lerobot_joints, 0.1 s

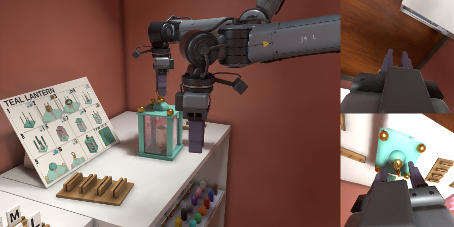R joints 21 -2 -3 70 -71 -91 -139, 491 -140 246, 0 0 -100, -54 84 0, 56. L joints -38 -5 4 125 27 -87 -21, 201 290 244, 0 0 -100, 22 -98 0, 24. Torso joints 787. Base. Camera -16 927 522, 39 -87 -30, -91 -40 0
{"right_j1.pos": 20.5, "right_j2.pos": -2.3, "right_j3.pos": -2.6, "right_j4.pos": 69.6, "right_j5.pos": -70.8, "right_j6.pos": -91.4, "right_j7.pos": -138.6, "right_grip.pos": 60, "left_j1.pos": -37.9, "left_j2.pos": -5.2, "left_j3.pos": 4.0, "left_j4.pos": 125.0, "left_j5.pos": 27.3, "left_j6.pos": -86.6, "left_j7.pos": -20.9, "left_grip.pos": 25, "t1.pos": 786.9, "forward.pos": 0.0, "left.pos": 0.0, "turn_left.pos": 0.0}

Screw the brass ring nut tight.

{"right_j1.pos": 20.5, "right_j2.pos": -2.2, "right_j3.pos": -2.6, "right_j4.pos": 69.6, "right_j5.pos": -70.8, "right_j6.pos": -91.4, "right_j7.pos": -138.6, "right_grip.pos": 17, "left_j1.pos": -37.9, "left_j2.pos": -5.2, "left_j3.pos": 4.0, "left_j4.pos": 125.0, "left_j5.pos": 27.3, "left_j6.pos": -86.6, "left_j7.pos": -20.9, "left_grip.pos": 25, "t1.pos": 786.9, "forward.pos": -0.1, "left.pos": 0.0, "turn_left.pos": 0.0}
